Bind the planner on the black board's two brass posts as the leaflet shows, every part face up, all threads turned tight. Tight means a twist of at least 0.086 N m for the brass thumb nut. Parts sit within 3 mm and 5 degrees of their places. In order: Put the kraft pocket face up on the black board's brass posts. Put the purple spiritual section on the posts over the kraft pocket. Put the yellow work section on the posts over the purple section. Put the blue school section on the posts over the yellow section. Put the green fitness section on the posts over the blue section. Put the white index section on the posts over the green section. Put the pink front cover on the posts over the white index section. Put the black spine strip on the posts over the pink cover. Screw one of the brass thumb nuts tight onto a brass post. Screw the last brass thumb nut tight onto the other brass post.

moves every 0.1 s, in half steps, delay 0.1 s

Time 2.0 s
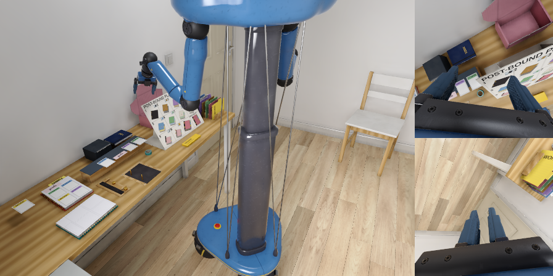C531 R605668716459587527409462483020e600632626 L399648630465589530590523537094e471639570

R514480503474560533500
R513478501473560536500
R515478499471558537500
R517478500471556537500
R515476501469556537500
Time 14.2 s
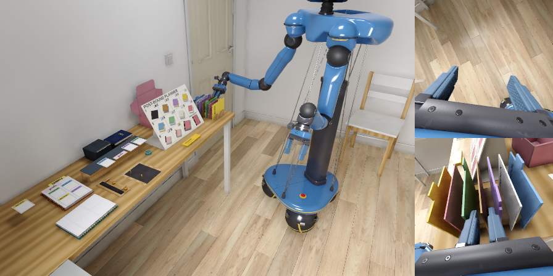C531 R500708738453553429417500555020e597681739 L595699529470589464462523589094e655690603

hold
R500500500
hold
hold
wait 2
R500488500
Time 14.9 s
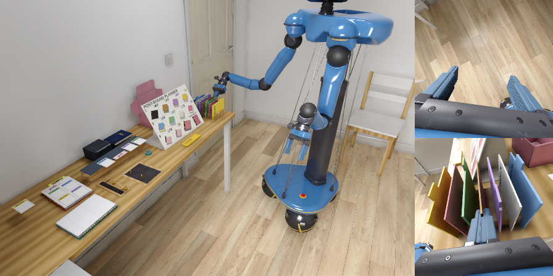C531 R500708738453553429417500555002e596681739 L595699529470589464462523589094e655690603

R500474500
R500448500
R500422500
R500398500
R501386497501500502500
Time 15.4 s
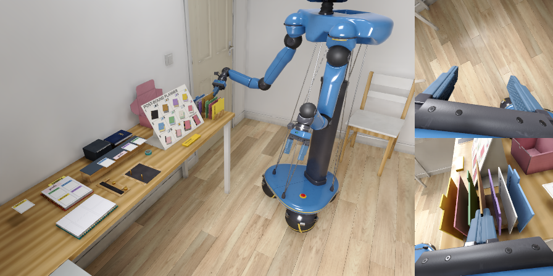C531 R500697738453553430417500555002e595681740 L595699529471589464462523589094e655690603

R501394491506496504500
R499412481514492510500
R495442464529484519500
R493472447543478529500
R491490437553476533500
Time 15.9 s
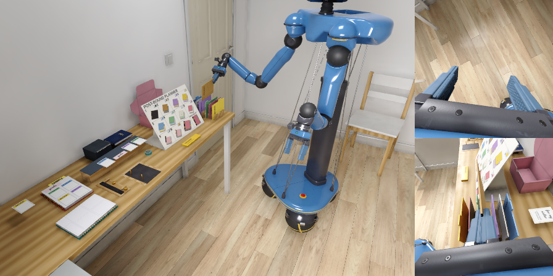C531 R500672734453559434414486549002e589677740 L595699529470589464462523589094e655690603

R489496433556474534500
R491500433555472532500
R497504435556470530500
R503508435558468527500
R507514435559468525500
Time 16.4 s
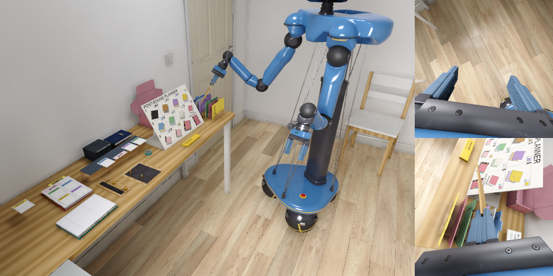C531 R497671715447573457418444506002e589680728 L595699529471589464462523589094e655690603

R511516434560466522500
R513516433561466519500
R512518436560466518500
R512520437560466518500
R511524440560466518500
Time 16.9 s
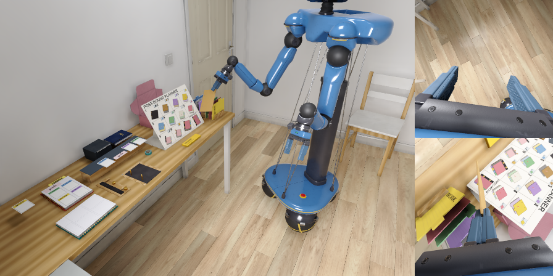C531 R500676697441579483438442447002e594683714 L595699529471589464462523589094e655690603

R512526442561468515500
R513528444563468514500
R511530444563468514500
R511530444563468514500
R510530443563468514500
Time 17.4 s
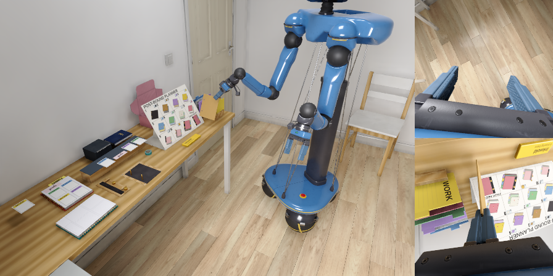C531 R503684681431571509468481407002e604686704 L595699529471589464462523589094e655690603

R508532443561468513500
R508534443563468512500
R506534444563468514500
R506534442563468512500
R507534440563466512500
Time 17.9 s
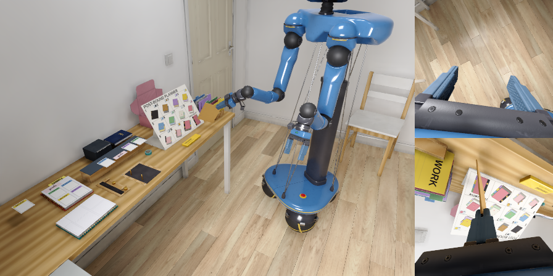C531 R506693665417550524497539408002e612687700 L595699529471589464462523589094e655690603

R507534440563466512500
R507536440563468512500
R507536440561468513500
R506538438563466512500
R506538438563466512500
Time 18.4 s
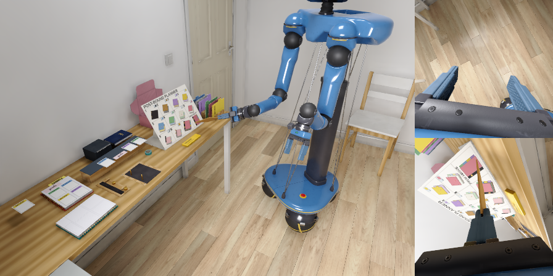C531 R507703647405525519512585449002e615687697 L595699529471589464462523589094e655690603

R506536438560468511500
R508534443555470509500
R507526457541478508500
R504518473526486505500
R501508487511492502500
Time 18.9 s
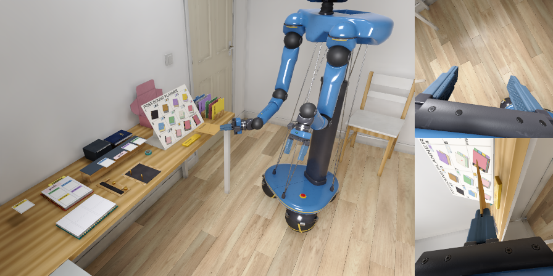C531 R509713632400510500510599503002e614686693 L595699529471589464462523589094e655690603

hold
hold
hold
hold
B501501500
B503502500
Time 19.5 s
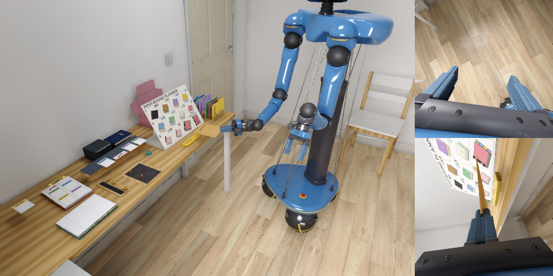C531 R509714630400509497509599509002e614686693 L595699529470589464462523589094e655690603

B506503500
B510505500
B513507500
B516508499
B519509499
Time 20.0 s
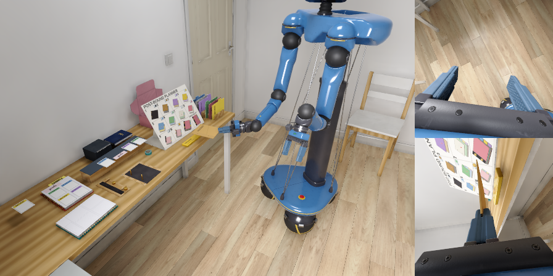C531 R505714626400509497509599508002e611686690 L591699525470589464462523589094e652690599

B522511500
B524513500
B527514499
R499500498503500501500 B529515499
B532516499
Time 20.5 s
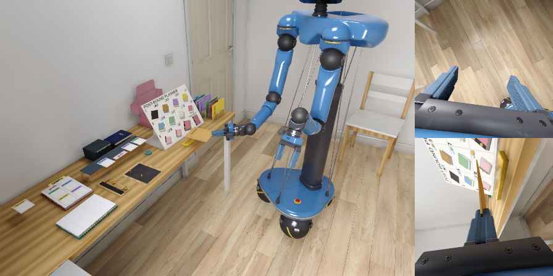C531 R495713616400509498509599509002e601686680 L580699515470589465462523590094e641690589

R500500500 B534517499
B535518499
B536519500
B538520500
B539520499
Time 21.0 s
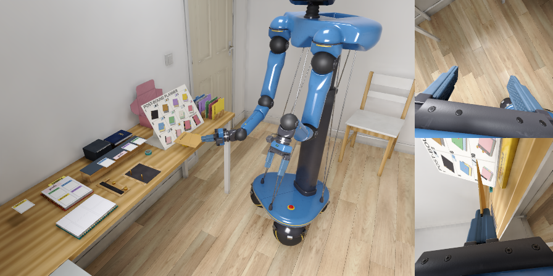C531 R479714601400509498508599509002e585686665 L564699500470589465462523590094e626690575

B540521499
B540521499
B540521499
B540521499
B540521499
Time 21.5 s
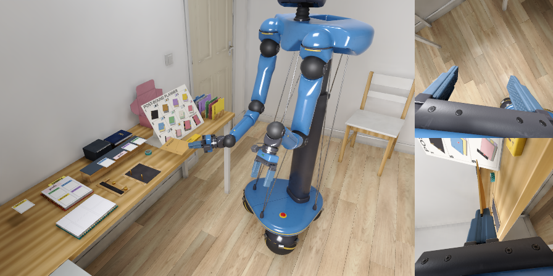C531 R461714584400509498509599509002e568686648 L546699482470589465462523590094e608690557

B540520499
B539520499
B538519499
B536519499
B535518499
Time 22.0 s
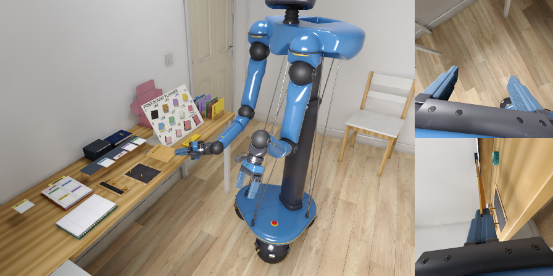C531 R443714567400509499509599509002e550686631 L527699466470589465463523590094e590690540

B533517499
B531516500
B529515500
B526513499
B524512499
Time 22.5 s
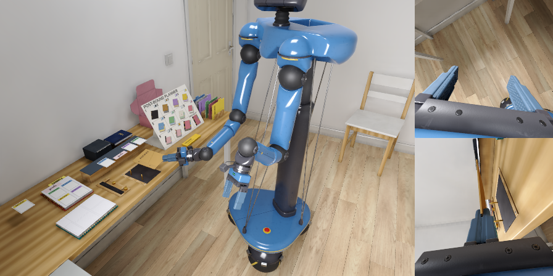C531 R428714554400509499509599509002e535686616 L513699452470589465463523590094e575690526

B521511500
B518510500
B515508500
B512506499
B509504499
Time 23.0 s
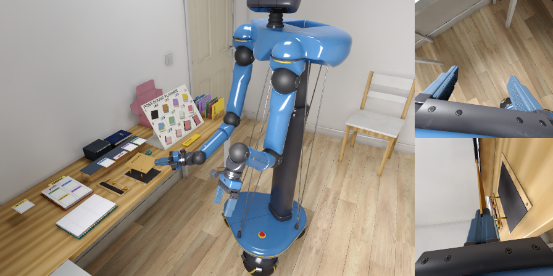C531 R420714546400509499509599510002e526686608 L504699444470589465463523590094e566690517

B506503500
hold
hold
hold
hold
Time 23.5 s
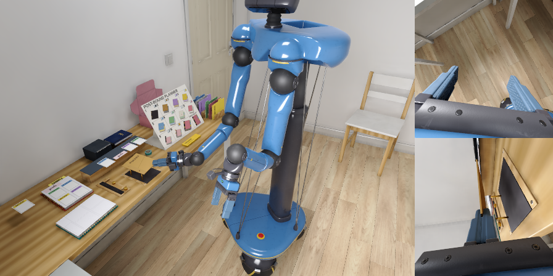C531 R418714545400509499509599509002e524686606 L503699442470589465463523590094e563690515

hold
hold
R502508499
R506514498
R506516498
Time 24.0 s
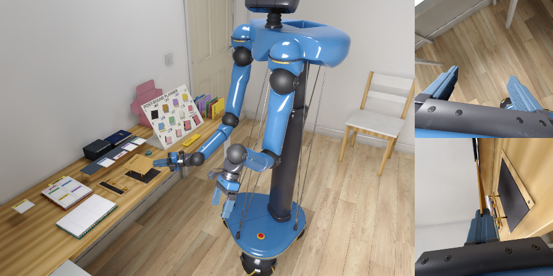C531 R419715545400509499509599509002e524686606 L503699442470589465463523590094e563690515

R504518499
R502516499
R502512499
R500512500
R500516500
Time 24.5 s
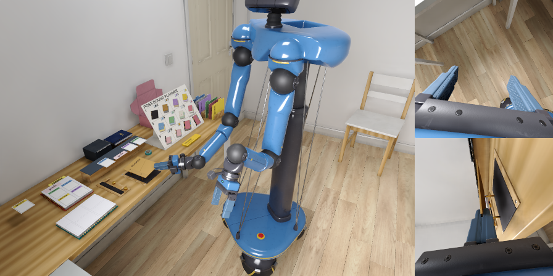C531 R420719544400509499508599509002e523685604 L503699442470589465463523590094e563690515

R500524500
R500526500
R500522500
R500514500
R500508500
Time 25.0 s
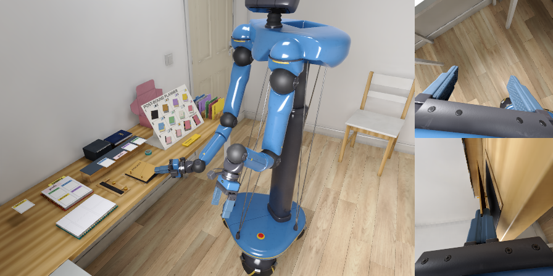C531 R419725544400508499508599509002e521684601 L503699442470589465463523590094e563690515

hold
hold
R501498502500500500510
R501498502500500500507
R500500500
hold
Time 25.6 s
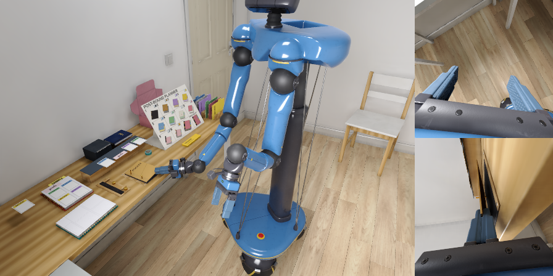C531 R419726544400509499509599509002e521683601 L503699442470589465463523590094e563690515

hold
hold
R503498501
R508498503
R516498509
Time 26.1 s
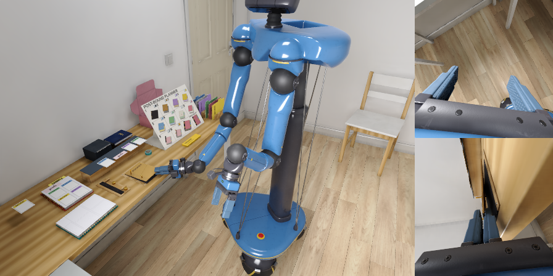C531 R420726544400509499509599509008e521683601 L503699442470589465463523590094e563690515

R531494514
R541492518
R546488519
R543480518500500500512
R528468513
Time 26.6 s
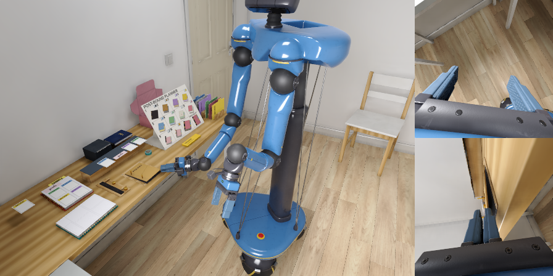C531 R428724548400509499509599509008e528688609 L503699442470589465463523590094e563690515

R513460506
R500460500
R493468498
R493480498
hold
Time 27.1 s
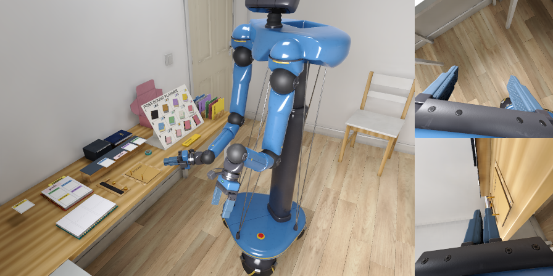C531 R432715550400509499509599509008e533689615 L503699442470589465463523590094e563690515

hold
hold
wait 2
B498499500
B494497500
B487493500
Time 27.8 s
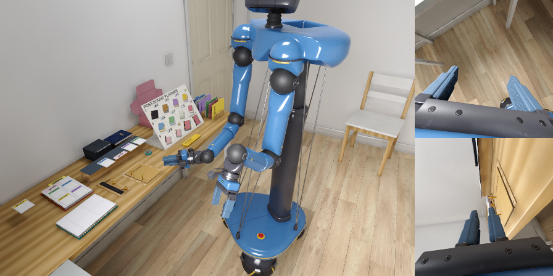C531 R431714550400509499509599509020e533689615 L503699443470589465463523590094e564690515

B479489500
B473485500
B467482500
B462479500
B457476500
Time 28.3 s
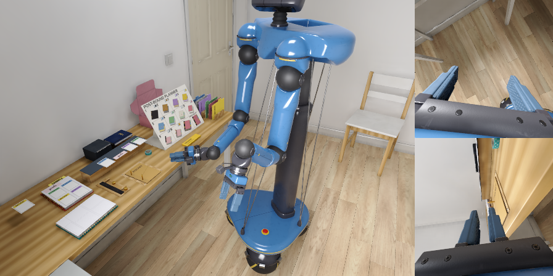C531 R441714559400509499509599509020e543689625 L513699452470589465463523590094e573690525

B453474500
B449472500
B446470501
B443469501
B442469500
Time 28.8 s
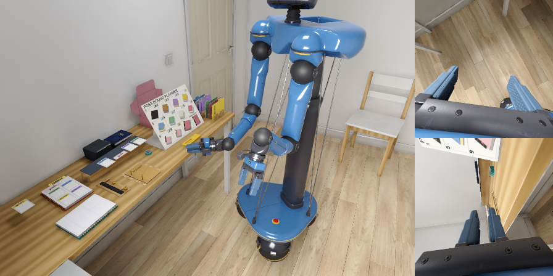C531 R463714581400509499509599510020e564689647 L534699474470589465463523590094e595690547

B442468500
B442468500
R500500500 B443469500
B445470500
B447471500
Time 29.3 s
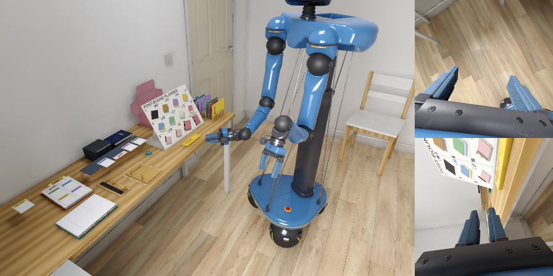C531 R489714608400509499509599509020e591689673 L561699501470589465463523590094e621690573

B450473500
B454475500
B459477500
B464480500
B470484500
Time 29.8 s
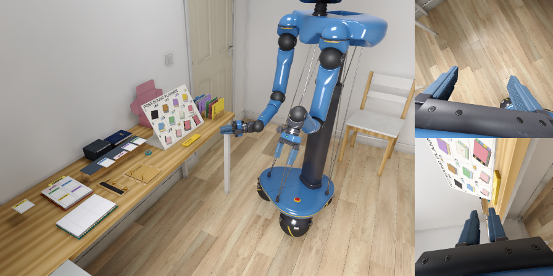C531 R511714630400509499509599509020e612689695 L583698523470589465463523590094e643690595

B476487500
B483491500
B490494501
hold
hold
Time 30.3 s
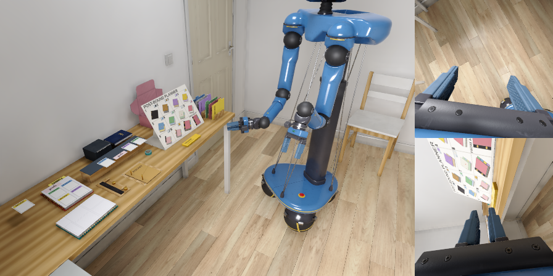C531 R521714639400509499509599509020e622689704 L593698532470589465463523590094e653690605

hold
hold
hold
hold
R501496513491506499500
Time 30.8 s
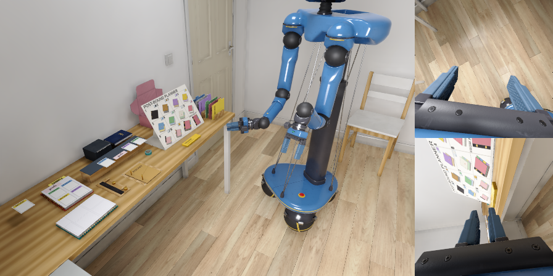C531 R520714639400509499509599510020e622689704 L592699532470589465463523590094e653690605

R497492527481512496500
R496486546467520493500
R498480563454530492500
R500478573445536491500
R499476575443536490500
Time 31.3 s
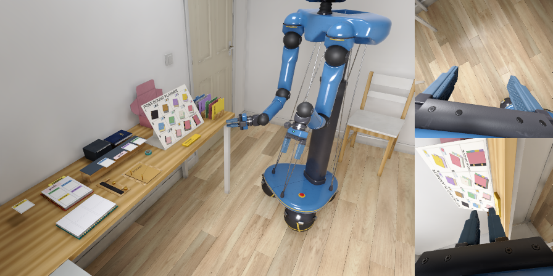C531 R520711649402515511513598484020e623690707 L592699532470589465463523590094e653690605

R497478576442536488500
R497478576442538488500
R499478575443538490500
R501480575443538490500
R500480573443538490500
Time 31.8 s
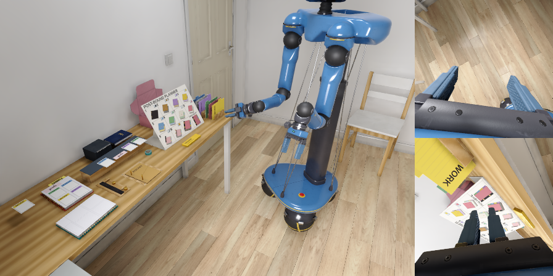C531 R520705670412537530506571430020e624691711 L592699532470589465463523590094e653690605

R499478571444538489500
R501480570444538489500
R501480570443538490500
R499480569443538490500
R498480567443538490500
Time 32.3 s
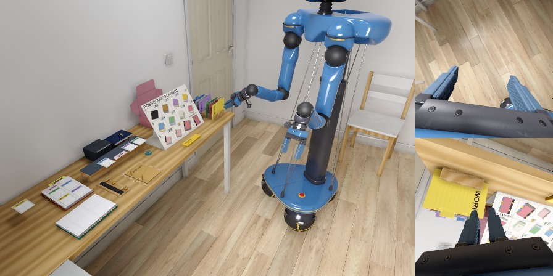C531 R520700690429564531480524405020e623691714 L592699532470589465463523590094e653690605

R498482567444538487500
R497482565444538487500
R497482565443538490500
R496484563443538490500
R492486563444538487500
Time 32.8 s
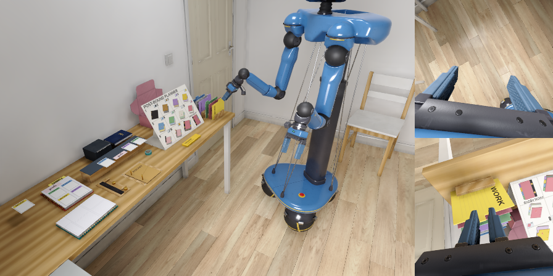C531 R519695708446583512447477419020e616690717 L592699532470589465463523590094e653690605

R489490562444538487500
R487496561444538487500
R485500561443536485500
R483500562443536485500
R481498561443536485500
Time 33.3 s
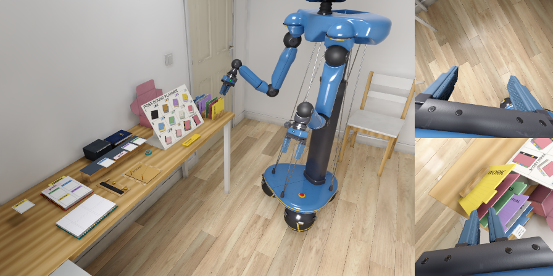C531 R516693726456588482420452465020e606687725 L592699532470589465463523590094e653690605

R482500560444536483500
R482502560443534481500
R481504561443534481500
R479506564443532479500
R479506564443530479500
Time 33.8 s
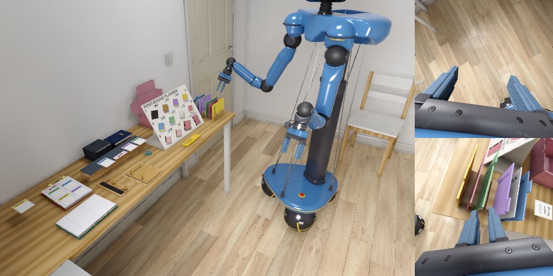C531 R511693743458576450409463520020e599683738 L592699532470589465463523590094e653690605

R479506557445530478500
R477512541454526481500
R476516522467518487500
R482514503482512492500
R486512492492506497500
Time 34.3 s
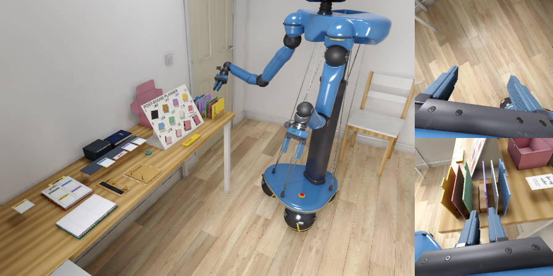C531 R505696756455555429414497552020e593677750 L592699532470589465463523590094e653690605

R495508491
hold
R500500500
hold
hold
hold
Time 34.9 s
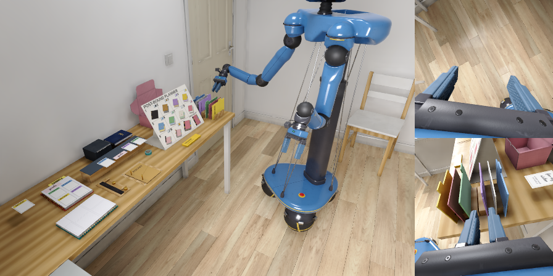C531 R503698755454553428416500554020e593677749 L592699532470589465463523590094e653690605

R500498500
hold
R500498500
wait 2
R495506491
R489514483
R482524470500502500500
R474530461
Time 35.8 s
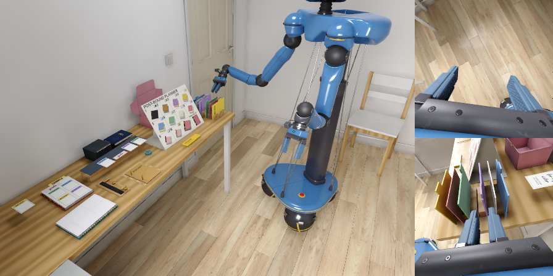C531 R501699753454553429416500554020e593677749 L592699532470589465463523590094e653690605

R474532459500502500500
R475528462
R483522472
R490512485
R495504493
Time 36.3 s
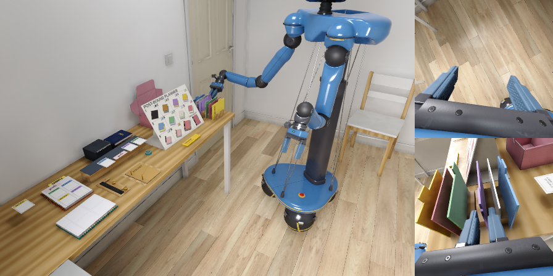C531 R495707743453553429417500555020e591678744 L592699532470589465463523590094e653690605

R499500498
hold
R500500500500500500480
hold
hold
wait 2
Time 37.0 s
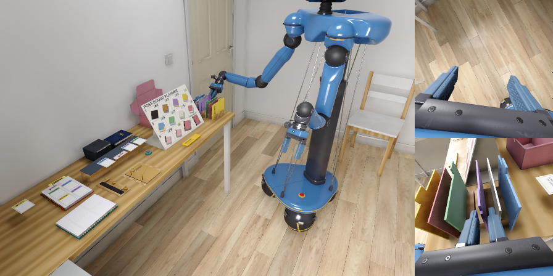C531 R494708742453553429417500555013e591678744 L592699532470589465463523590094e653690605

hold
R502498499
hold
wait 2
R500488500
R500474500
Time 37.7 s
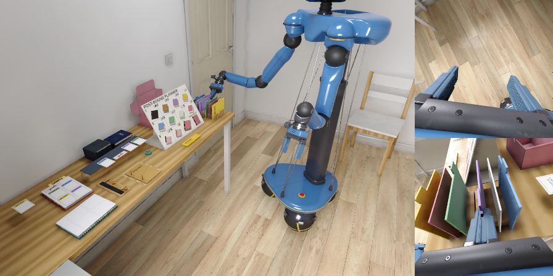C531 R494708742453553429417500555003e591678744 L592699532470589465463523590094e653690605

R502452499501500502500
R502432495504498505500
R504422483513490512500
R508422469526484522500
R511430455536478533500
